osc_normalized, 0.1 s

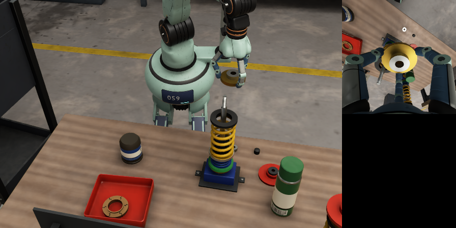R 385 214 378, -1 0 -100, 15 99 0, 74, tips 0 -44 146, 40 23 147, -38 22 146. Base. Camera 1410 129 1097, -75 -9 -65, -8 100 -4

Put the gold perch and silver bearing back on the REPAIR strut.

[0.083, 0.008, 0.057, 0.000, 0.000, 0.000, 0.17, 0.000, 0.000, 0.000, 0.000, 0.000, 0.000, 0.000, 0.000, 0.000, 0.000, 0.000, 0.000]
